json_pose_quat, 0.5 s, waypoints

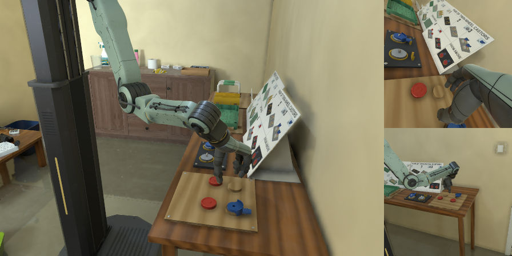R 559 -243 886, 0 1 -100, 78 63 0, 60, tips 19 16 149, 31 95 150, 8 96 150, -14 48 79. Base. Camera 515 -1022 1363, -10 92 -38, 99 11 1
{"arm": {"position": [0.559, -0.243, 0.886], "rotation": [0.003, -0.429, -0.903, -0.004], "gripper": 0.060, "thumb": [0.019, 0.016, 0.149], "index": [0.031, 0.095, 0.150], "middle": [0.008, 0.096, 0.150], "ring": [-0.014, 0.048, 0.079]}, "base": [0.000, 0.000, 0.000]}

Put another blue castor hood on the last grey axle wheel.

{"arm": {"position": [0.577, -0.322, 0.872], "rotation": [-0.002, -0.426, -0.905, 0.002], "gripper": 0.061, "index": [0.031, 0.096, 0.150], "ring": [-0.014, 0.049, 0.079]}}
